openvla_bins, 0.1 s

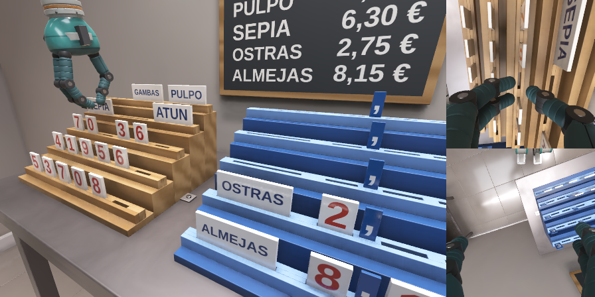R 307 -200 -22, 0 95 32, -71 -23 67, 126, tips 0 -75 146, 12 74 147, -12 74 147. L -274 -104 453, 7 90 42, 48 -40 78, 12, tips 0 15 146, 12 -14 147, -12 -14 147. Base. Head 45 19. Camera 221, 0 -95 -32

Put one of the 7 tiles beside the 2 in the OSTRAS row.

128 128 128 128 128 128 255 128 128 128 128 128 128 128 128 128 113 124 137 130 128 128 25 128 128 128 128 128 128 128 128 128 128 128 128 128 128
